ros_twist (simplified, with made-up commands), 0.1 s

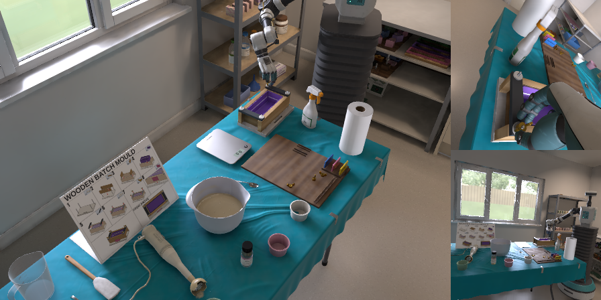R 394 -370 122, 0 0 -100, 73 68 0, 15, tips 14 32 125, 24 61 125, 7 62 126, -10 40 66, -21 39 60. Base. Camera 2376 -112 1434, -72 -18 -67, -24 97 0

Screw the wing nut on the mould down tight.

twist: {linear: {x: 0.000, y: 0.000, z: 0.000}, angular: {x: 0.00, y: 0.01, z: -0.69}}
gripper: {position: 0.000}
thumb: {thumb_x: 0.011, thumb_y: 0.004, thumb_z: -0.008}
index: {index_x: 0.000, index_y: 0.000, index_z: 0.000}
middle: {middle_x: 0.000, middle_y: 0.000, middle_z: 0.000}
ring: {ring_x: 0.000, ring_y: 0.000, ring_z: 0.000}
little: {little_x: 0.000, little_y: 0.000, little_z: 0.000}
cmd_vel: {linear: {x: 0.000, y: 0.000}, angular: {z: 0.00}}
